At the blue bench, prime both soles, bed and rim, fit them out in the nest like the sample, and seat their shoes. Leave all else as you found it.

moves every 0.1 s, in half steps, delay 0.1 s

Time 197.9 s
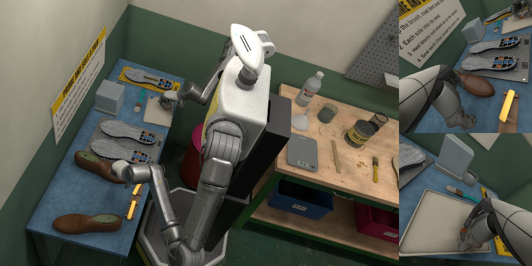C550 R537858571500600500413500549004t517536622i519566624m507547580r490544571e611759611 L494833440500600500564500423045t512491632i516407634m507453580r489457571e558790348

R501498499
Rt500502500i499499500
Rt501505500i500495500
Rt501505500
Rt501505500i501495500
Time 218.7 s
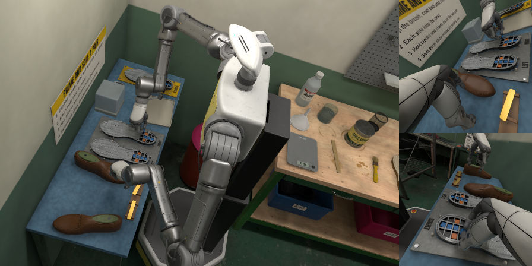C550 R511848525525597497454509412000t518539622i519562624m507547573r489544565e537735605 L494833440500600500564500423045t512491632i516407634m507453580r489457571e558790347

R514506544521544516500t501504499i500496499
R509506530521544516500t501505498r500501499
R508508526521544513500t501506498i500495498m500501499
R509508524521544513500i501494497m500501498r500501498
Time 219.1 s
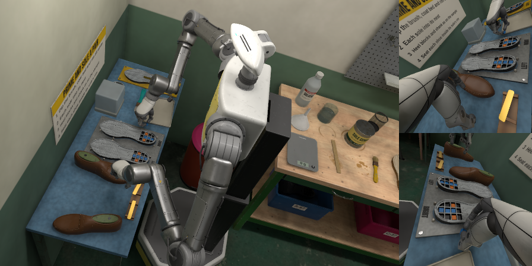C550 R513850536515599506424515437000t518539622i519562625m507547572r489545564e558746612 L494833440500600500564500423045t512491632i516407634m507453580r489457571e558790348

R510506526521544516500
R510506526521544516500m500500498
R509508524521544516500r500500499e532550487
R508508523521544516500
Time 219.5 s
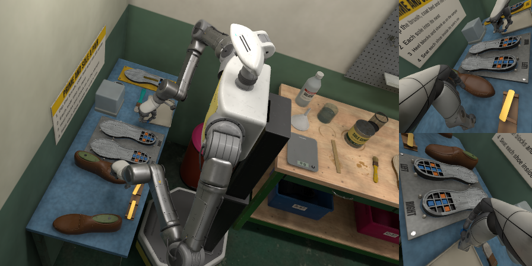C550 R515852542508598517406513468000t518539622i519562625m507548570r489546563e569757611 L494833440500600500564500423045t512491632i516407634m507453580r489457571e558790348

R508508523522544515500
R509508522521544513500
R509508522521544513500
R508506523522544515500e505554465
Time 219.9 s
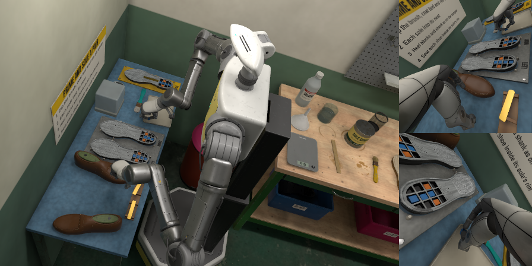C550 R516854548506595529400506502000t518539622i519562625m507548570r489546562e573768606 L494833440500600500564500423045t512491632i516407634m507453580r489457571e558790348

R506508524522544515500
R506508521521542513500
R507510513515526508500
R503512503
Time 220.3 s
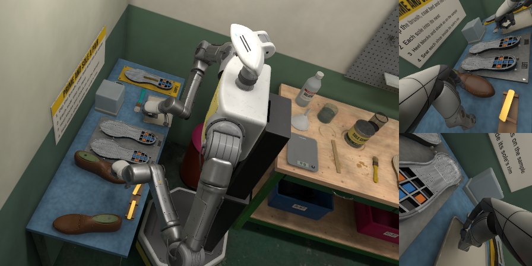C550 R517855553507592539404496528000t518539622i519562625m507548570r489546562e575778599 L494833440500600500564500423045t512491632i516407634m507453580r489457571e558790348

R501514499t501505498i501495497
R503514500t501503499i501497498
Rt500501500i500499500
Rt500499500i500500501
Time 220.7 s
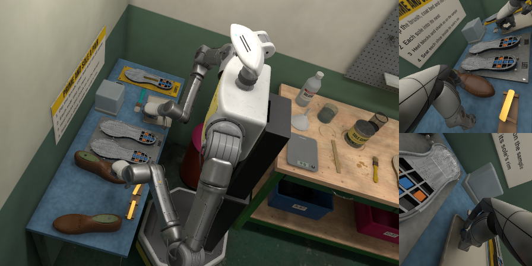C550 R517858553508591541404495529000t518539622i519562624m507548570r489546562e575779598 L494833440500600500564500423045t512491632i516407634m507453580r489457571e558790348

Ri500501500
Ri500502500
Rt500498500
Rt499497500i499504500m500500501r500500501
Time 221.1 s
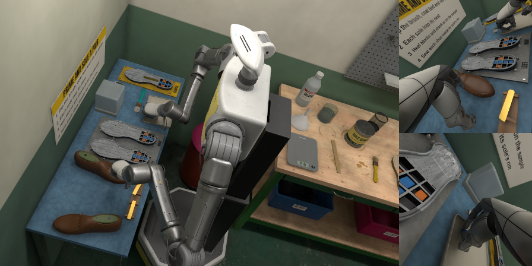C550 R517858553508591541404495529002t518538622i519564625m507548570r489546562e575779598 L494833440500600500564500423045t512491632i516407634m507453580r489457571e558790348

Rt499496500i499504500m500499505r500499505
Ri499503499m500499507r500499506
Rm500500507r500499506
Rm500500505r500499504
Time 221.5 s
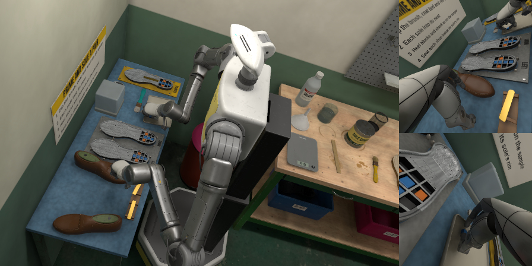C550 R517858553508591541404495529007t517534622i518568624m507547576r489544568e575779598 L494833440500600500564500423045t512491632i516407634m507453580r489457571e558790348

Rr500499503
R501496499m499500502
R501484499
R501472501499500501500t500502500i500498500
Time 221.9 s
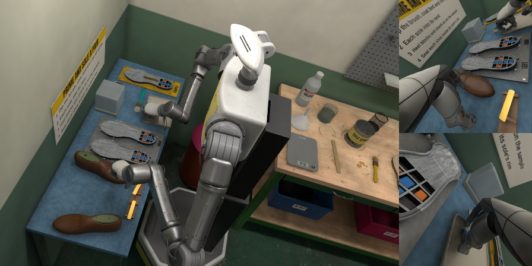C550 R517857553508591541404495529007t517534622i518568624m507547579r489543571e575779598 L494833440500600500564500423045t512491632i516407634m507453580r489457571e558790348

R503474503489500502500t500502499i500498499e508474523
R508482506477500505500t501505498i501495498m500500498r500500498e519462535
R510488507467500506500t500501500i500499500m500500501r500500501e533454541
R511494509460500507500t500502500i500498500m500501500r500500499e542448542
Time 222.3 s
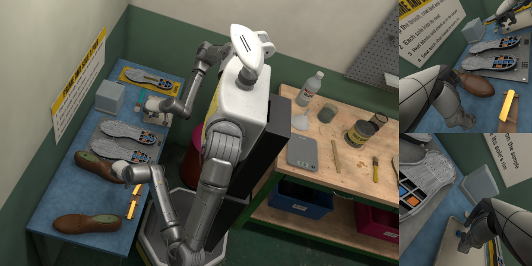C550 R518853553505596526405497530002t518537621i519565623m506546578r489543570e579772605 L494833440500600500564500423045t512491632i516407634m507453580r489457571e558790348

R510494510459500509500t500503500i500497499m500500497r500500497e545444540
R511496509460500507500t500499501i500500501m500500501r500500501e543448534
R507496504474500505500i500501501m500500502
hold
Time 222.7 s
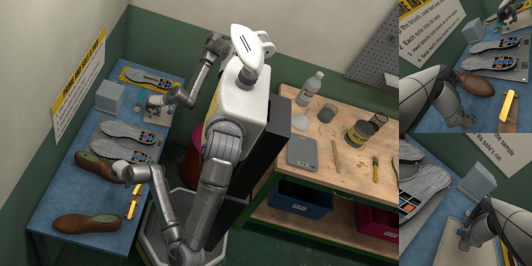C550 R519852554500600501405500530003t517537622i519565624m507546579r489543571e587762611 L494833440500600500564500423045t512491632i516407634m507453580r489457571e558790348

Rt500499500
hold
hold
hold
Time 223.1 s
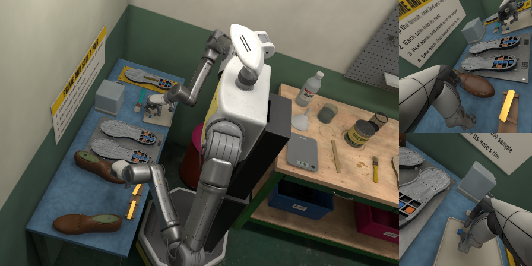C550 R519852554500600500405500530004t517536622i519566624m507547580r489543572e587762611 L494833440500600500564500423045t512491632i516407634m507453580r489457571e558790348

R501500501
hold
hold
hold
R496512501500494500500
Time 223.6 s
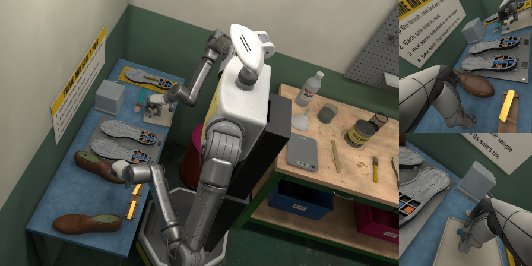C550 R519853554500600500404500530004t517536622i519566624m507547580r489543572e587762611 L494833440500600500564500423045t512491632i516407634m507453580r489457571e558790348

R489526502500490500500
R491526503499492501500
R497518500
R501508499
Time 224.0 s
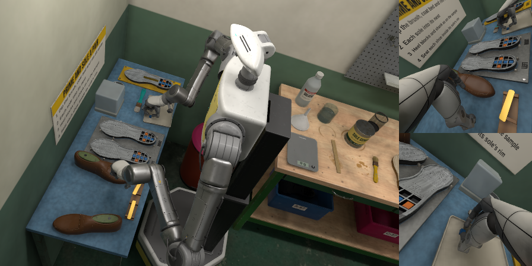C550 R517858555500600499403500525004t517536622i519566624m507547580r489543572e587763611 L494833440500600500564500423045t512491632i516407634m507453580r489457571e558790348

hold
hold
Rt500504500i500496500
Rt501505500i500495500
Rt501505500i501494500
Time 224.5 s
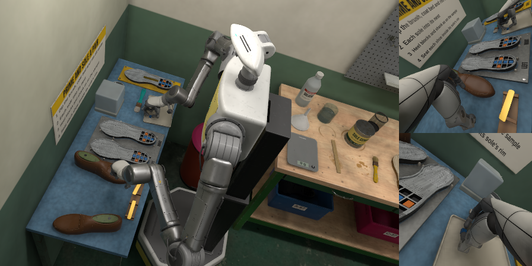C550 R517858555500600499403500525000t518539622i519563624m507547580r489543572e587763610 L494833440500600500564500423045t512491632i516407634m507453580r489457571e558790348

Rt501505500i501494500
Rt500503499i500497498r500500499
Rt500505498i500496497m500500497r500500497
R503490500
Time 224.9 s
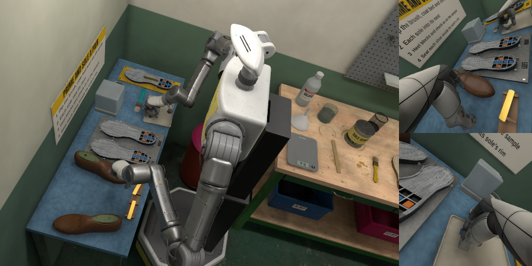C550 R517858555500600499403500525000t518539623i519562624m507547579r489543570e587763610 L494833440500600500564500423045t512491632i516407634m507453580r489457571e558790348

R501470499m500500496r500500497
R496460481500500497500m500500497r500500497e483488505
R489466450500502492500m500500497r500500497e461510490
R484474424499504487500e444532476
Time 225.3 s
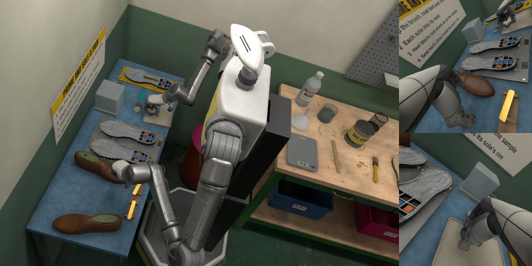C550 R517852552501600499403501525000t518539623i519562624m507547575r489543567e583762611 L494833440500600500564500423045t512491632i516407634m507453580r489457571e558790348

R480478412499504487500m500501497r500501498e436546464
R480484409499502487500e432550457
R480488409498502486500e430550448
R480496409498504486500e431552441
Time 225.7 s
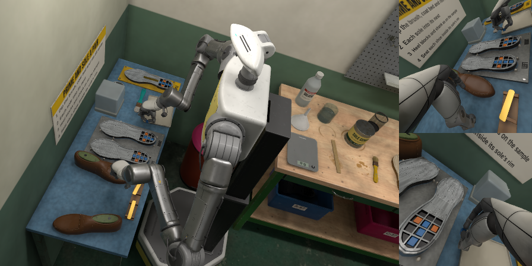C550 R513848533511599498405511528000t518539623i519562624m507548572r489544565e569773602 L494833440500600500564500423045t512491632i516407634m507453580r489457571e558790348

R480510409498504486500e434552433
R485514432498502489500r500501499
R493506469500500494500
hold
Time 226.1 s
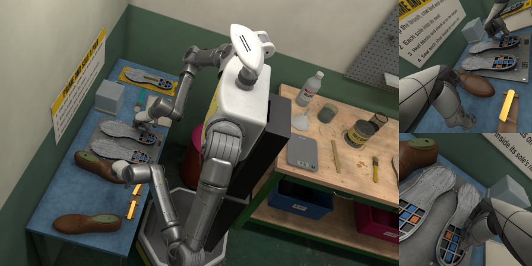C550 R509850517521598496407521530000t518539623i519562624m507548572r489545564e560781591 L494833440500600500564500423045t512491632i516407634m507453580r489457571e558790348

R504500502
hold
R501504501
R501512501
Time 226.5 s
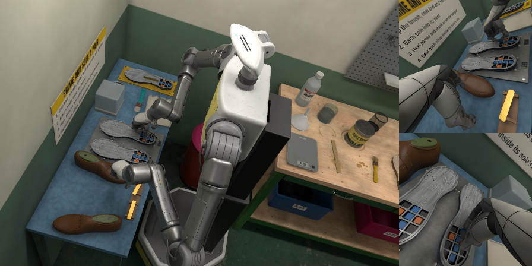C550 R509851517520598496407521529000t518539623i519562624m507548572r489545564e560781591 L494833440500600500564500423045t512491632i516407634m507453580r489457571e558790348

R501514501
R499506501
R501502501502500511500
R507502499505500528500
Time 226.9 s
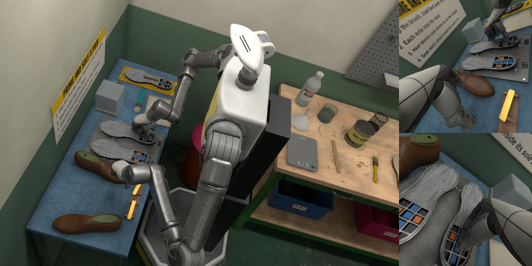C550 R509853517519598497406520529000t518539623i519562624m507548572r489545564e561782590 L494833440500600500564500423045t512491632i516407634m507453580r489457571e558790348

R511506498505500534500
R510508499503500524500e524514497
R506506497502500511500
R501502499
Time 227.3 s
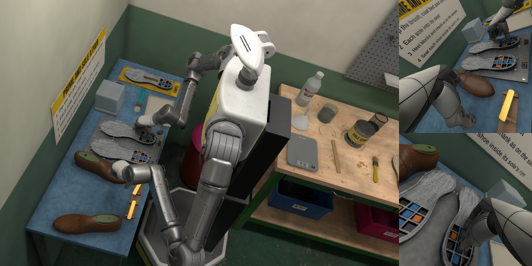C550 R510854517500600500405500530000t518539623i519562624m507548572r489545564e567785589 L494833440500600500564500423045t512491632i516407634m507453580r489457571e558790348

hold
hold
hold
Rt500502499i500498499 L519514474503476500500t501497497i501503497
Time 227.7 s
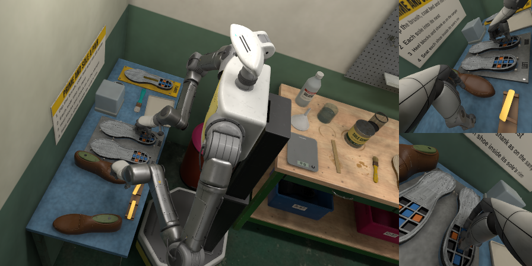C550 R510854517500600500405500530000t518539623i519562624m507548572r489545564e567786589 L494833440500600500564500423045t512491632i516407634m507453580r489457571e558790348

R503496500t500499500i500499500 L536532445506454500500t502494493i501506493
R503480500i500501500 L545538434507444502500t502491490i500509490
R504466504499498501500t500499500 L545538434507444502500t502490493i500509492
R506466533500484500500t500498500i500503500m500500501r500500501 L542540433506444500500t502490496i500510496
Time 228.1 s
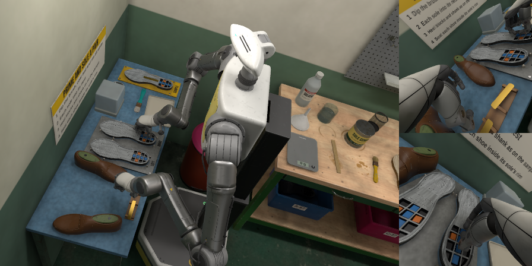C550 R510850517500600500404500529001t518538623i519563624m507548572r489545564e567784591 L502841427500600506588503452030t514481623i516417624m507453580r489457571e587793351

R509470563500470500500t500497500m500500502r500499504e512418577 L540542435504442502500t501492499i501510499
R512470580500460500500m500501504r500499505e521394590 L542540436504442502500i501510500
R516468587500456500500m500500506r500499505e531382589 L542536439503446500500i501505500
R517470588499456499500m500499505r500499504e537376578 L528524460501466501500t501497500i501505500
